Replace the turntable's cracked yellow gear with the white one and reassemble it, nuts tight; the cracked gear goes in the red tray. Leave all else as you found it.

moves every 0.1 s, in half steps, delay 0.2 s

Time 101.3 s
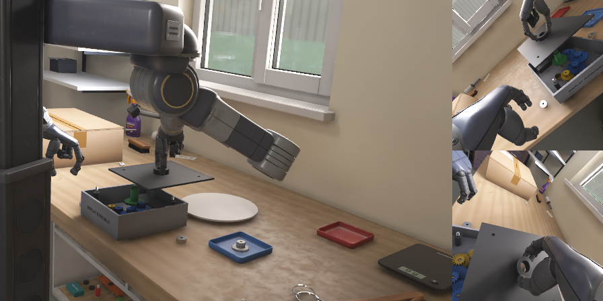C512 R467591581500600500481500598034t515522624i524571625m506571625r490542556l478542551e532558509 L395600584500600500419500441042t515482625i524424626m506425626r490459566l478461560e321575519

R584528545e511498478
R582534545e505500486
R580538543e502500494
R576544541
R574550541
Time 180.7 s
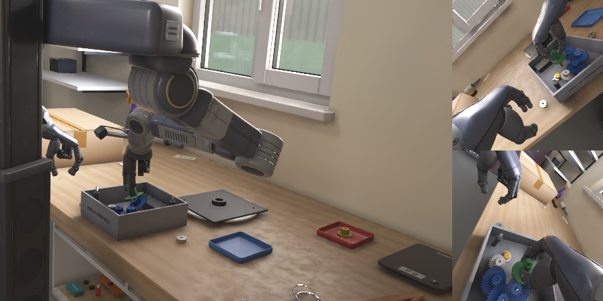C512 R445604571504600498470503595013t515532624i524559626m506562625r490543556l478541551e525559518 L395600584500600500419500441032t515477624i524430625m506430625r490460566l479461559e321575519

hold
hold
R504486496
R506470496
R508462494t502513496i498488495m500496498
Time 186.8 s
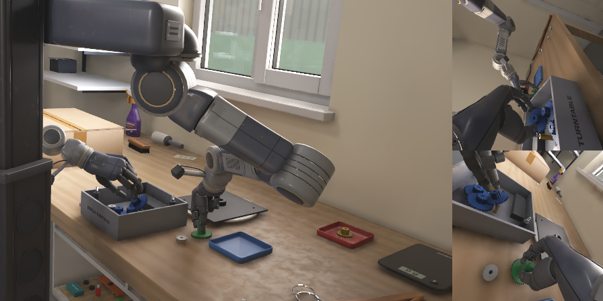C512 R495620554504600498470503595013t515530625i524556625m506562625r490543556l478541551e540555463 L446604559552576539418532548032t515477624i524430625m506430625r490460566l479461559e323569539

L512518510
L514520511
L512516508
L508510504
L504504502
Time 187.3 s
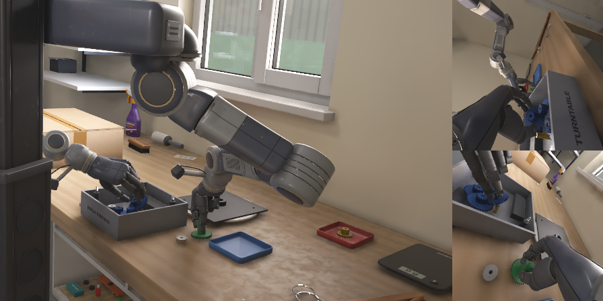C512 R495620554504600498470503595013t515530625i524556625m506562625r490543556l478541551e540555464 L449608561553575540418532548032t515477624i524430625m506430625r490460566l479461559e325570542

L500500500
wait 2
Lt500496500i500504500m500505500
Lt500495500i500505500
Lt500495500i500505500m500505500
Lt500495500i500505500m500505500
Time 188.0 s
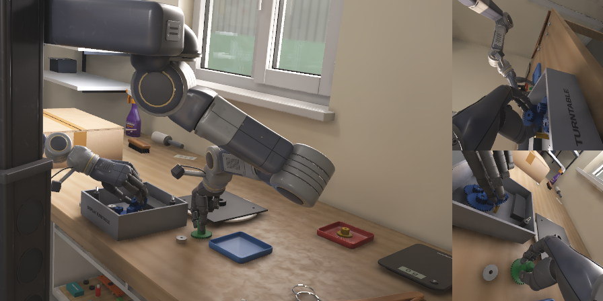C512 R495620554504600498470503595013t515530625i524556625m506562625r490543556l478541551e540555463 L449609562553575540418532548030t515476624i524431625m506431626r490460566l479461559e326570543

Lt500496500i500505500m500505500
Lt500496500i500505500m500506500
Lt500496500i500506500m500506500
Lt500499500i500501500m500501500
Rt503513496 Lt500492498i499503499m500503498
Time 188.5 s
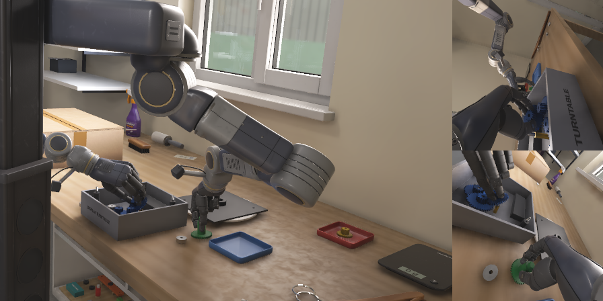C512 R495620554504600498470503595013t515530625i524556625m506562625r490543556l478541551e540555463 L449609562553575540418532548015t515469625i524438626m506439626r490460566l479461559e326570543

Lt501485495i499506497m500505496r500500497l501500498
Lt502482494i499509497m500508496
Lr500500497l501500497
Li498510497m499508497r500500497
Ll501500497
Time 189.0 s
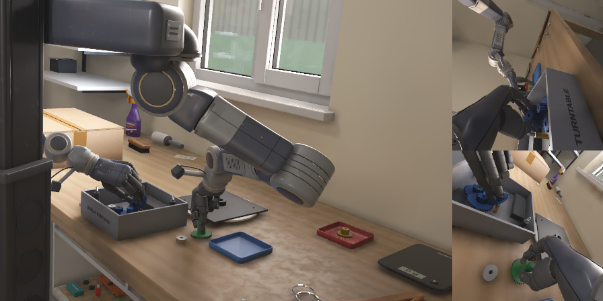C512 R495620554504600498470503595013t516531625i524556625m506562625r490543556l478541551e540555463 L449609562553575540418532548012t515467624i524440625m507441625r490460564l479461558e326570543

Lr500500497
hold
L500496498r500499497l500500498
L500492498
L500486498
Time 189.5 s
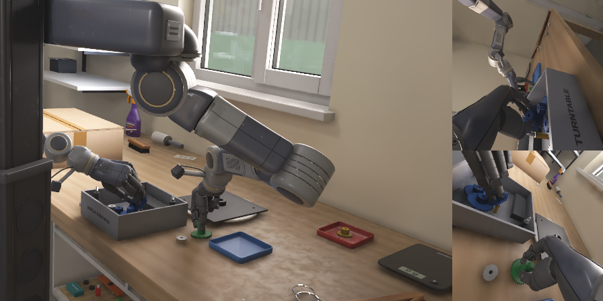C512 R495620554504600498470503595013t516531625i524556625m506562625r490543556l478541551e540555463 L449609562553575540418532548011t515467624i524440626m506441625r490460560l479461554e326570543

L500482498500498500500t502483494r500499498l500499499
L502482500494492506500
L504486500486486509500
L506488502482482511500r500498499l500499499
L506488502482480511500
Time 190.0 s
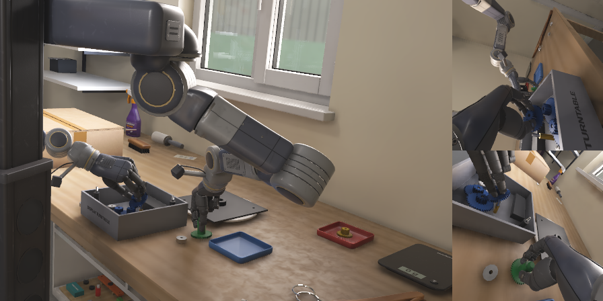C512 R495620554504600498470503595013t516531625i524556625m506562625r490543556l478541551e540555463 L450606562551577540417532545011t516467624i524440626m506442625r490459557l479460552e327573540

Rt501512497 L506488502484480511500
L506490502484482511500
L506492502482482511500
L504494502482480511500
L504494502484480511500
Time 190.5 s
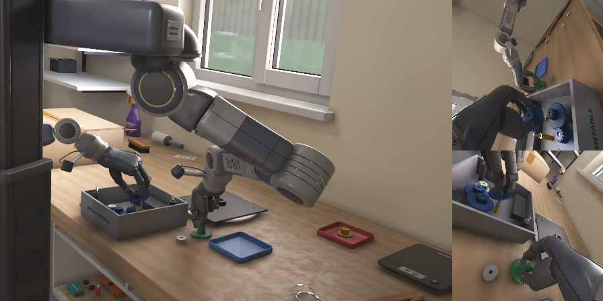C512 R495620554504600498470503595013t515530625i524556625m506562625r490543556l478541551e540555463 L451603562535587533407528524011t516467624i524440626m506442625r490457556l478459551e338584533

L506494502484482511500
L506496502484482511500
L506498502484482511500
L506500502484480511500
L504500502484480511500
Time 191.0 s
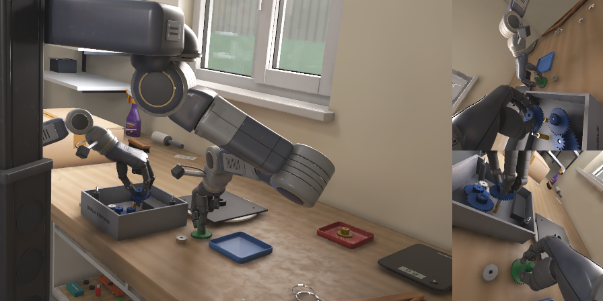C512 R495620554504600498470503595013t515530625i524556625m506562625r490543556l478541551e540555463 L452602563520595523402520503011t516467624i524440626m506442625r490457556l478459551e351591531

L504502504482482511500
L504502504482482511500t501484494i498511496m500507497l500499500
L506502504484482511500
L504504504486484511500
L502506500490490506500
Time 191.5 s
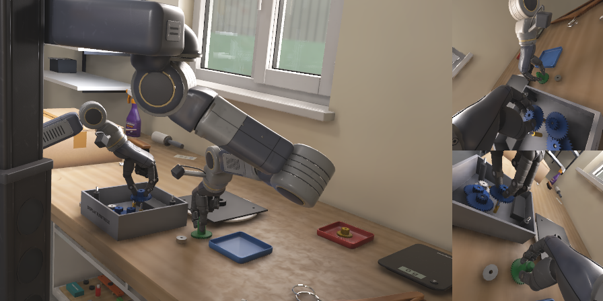C512 R495620554504600498470503595013t515530625i524556625m506562625r490543556l478541551e540555463 L453603564506600508402507482011t516467624i524440626m506442625r490457556l478459551e359591538

L500510498
L498508498
L498506500
L498504500
hold
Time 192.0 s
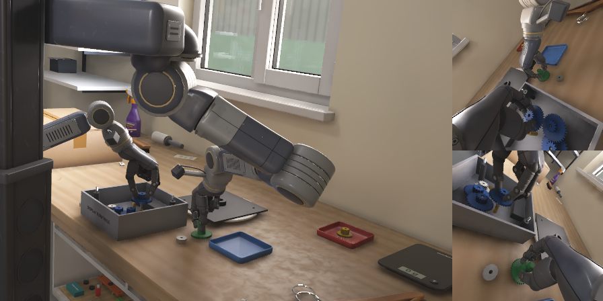C512 R495620554504600498470503595013t515530625i524556625m506562625r490543556l478541551e540555463 L454605564501600500403501474011t515467624i524440626m506442625r490457556l478458551e362590542

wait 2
Rt501506498i499497498m500498499
Rt500499500i500499500m500499500 L500500498
Rt500499500i500502500m500501500 L500504498
Rt500498500i500503500m500503500 L498508498
Rt500497500i500504500m500504500 L498508498
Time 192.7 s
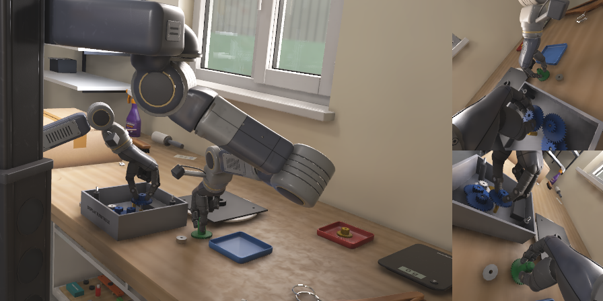C512 R495620554504600498470503595015t515529625i524556625m506562626r490543556l478541551e540555463 L454606564501600500403501474011t515467624i524440626m506442625r490457556l478458551e361590541

Rt500493500i500512500m500508500r500499502l500499501 L498508498
Rt500495500i500511500m500506500r501497503l501497503 L498510500
Rt500498500r500498506l501498505 L498510500
Rr500499504l500499503 L498508500t501483495m500506498
Rl500500502 L498508498
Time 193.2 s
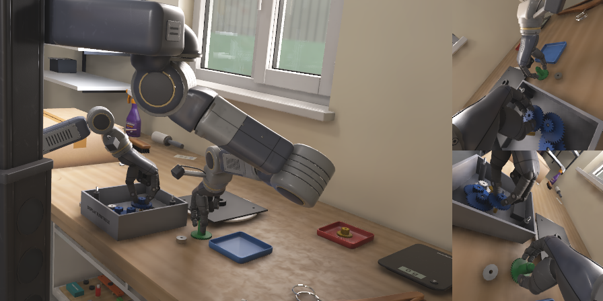C512 R495620554504600498470503595032t515523625i524569625m506570625r490541558l478539553e540555463 L454609564501600500403501474011t515468624i524440625m506442625r490457556l478458551e361591539

Rr500500502l500500502 L498510498
L498510498
Rr500500502l501500502 L498506500
Rr500500502l501500502 L498502500
Rr500500502
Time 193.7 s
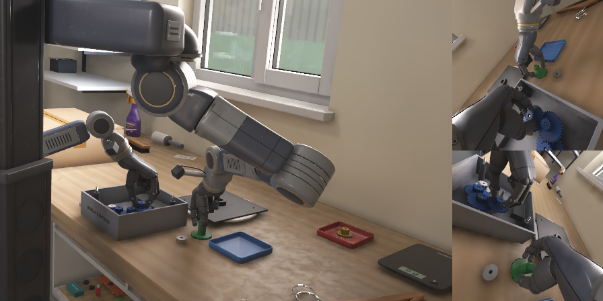C512 R495620554504600498470503595032t515523625i524570625m506571625r490540563l478539557e540555463 L454611564501600500403501474011t515467624i524440625m506442625r490457556l478458551e361592536

Rr500500502
Rl500500501
hold
hold
R496498500
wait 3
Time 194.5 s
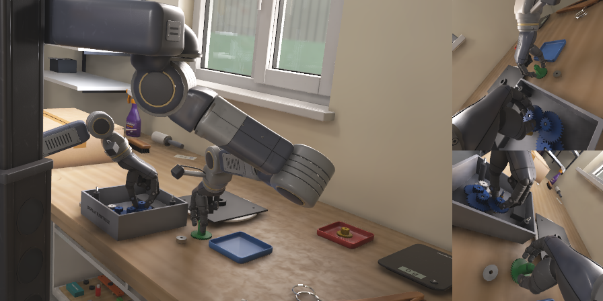C512 R495620554504600498470503595032t515523625i524570625m506571625r490540566l479539560e540555464 L454611564501600500403501474011t515467624i524440625m506442625r490457556l478458551e361592536

R500498500 Lt501491498i499505499m500503499
R502498500 Lt500499500i500501500m500501500
R504498500 Lt500501500i500499500m500498500
R504498500 Lt500502500i500497500m500497500
Lt500503500i500496500m500496500
Lt500508500i500491500m500491500r500501502l500501501
Lt500512500i500487500m500488500r500503503l500500503
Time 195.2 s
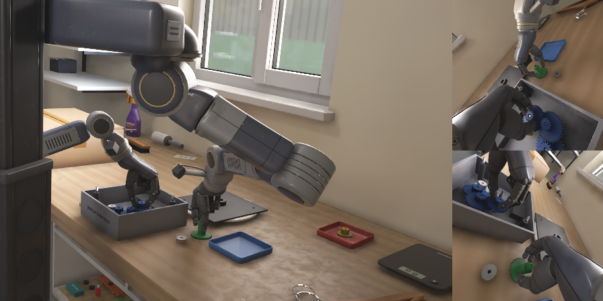C512 R496620554504600498470503595032t515523625i524570625m506571625r490540566l479539560e540555464 L454611564501600500403501474015t515469624i524439626m506440626r490457556l478458551e361592536

Lt500513499i499488499m500489499r500502506l500501504
Lt500510499i499491499m500493499r500501504l501503504
R498498500t500504500i499498501m500497500 Lt500501500i499500500m500498500l501502505
Rt500507500i499496501m500495500 Lt500496501i500503501m500501501r500500502
Ri500495500m500495500
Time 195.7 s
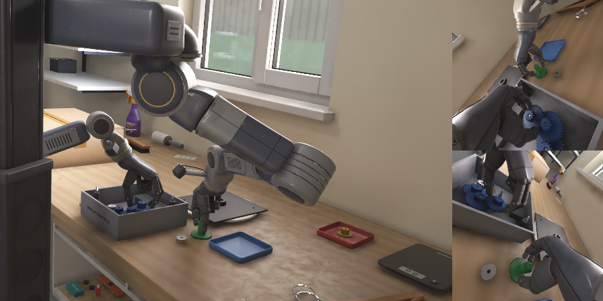C512 R496619554504600498470503595032t515523625i524570625m506571625r490540566l479539560e540555464 L454612564501600500403501474043t515483624i523424625m507426625r490460561l478460555e361592536

Rt500506500i500493500m500494500 Lt500497500i501502500m500502500r500500502l500500501
Rt500505500i500493500m500494500 Lr500500502
Rt500506500i500493500m500494500
Rt500501499m500500499 Lr500500502l501500501
Rt501509497i499496498m500497498l500500499
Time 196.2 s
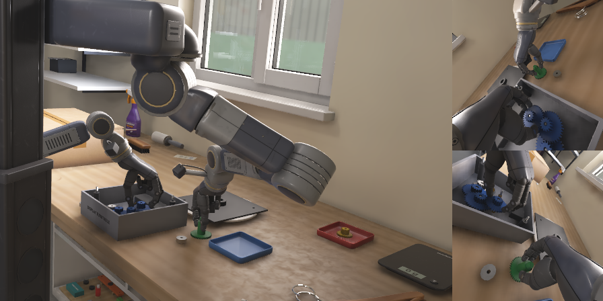C512 R496619555504600498470503595017t515531625i524562626m506563626r490540566l479539560e540555464 L454612564501600500403501474037t515479624i524427625m506427626r490460564l478461559e361592536

Rt501516495i498494497m499494497r500500497l501500498
Rm499493497l501500497 Lm500502499
Rt501514496r500500497
R496478498r500500497l501501497
R494454500m500493498r500500497 L498498498
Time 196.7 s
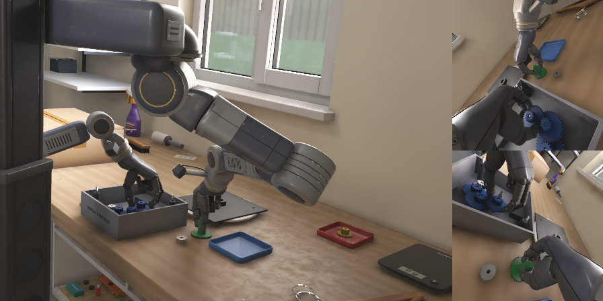C512 R496619555504600498470503595014t515532625i524560626m506563625r490540564l479539558e540555464 L454612564501600500403501474037t515479624i524427625m506427625r490460566l479461560e361592536

R482430503 L498486498
R468416509502500502500r500500497l500500498 L498472500m500500501
R447422516 L494466502500498500500m500499501
R429436523i499493498m500493497r500501497l500500498e507500582 L486466501500496500500
R415452529500502502500t502516495i499492498m500492497l500501498e498510602 L460470510500492500500
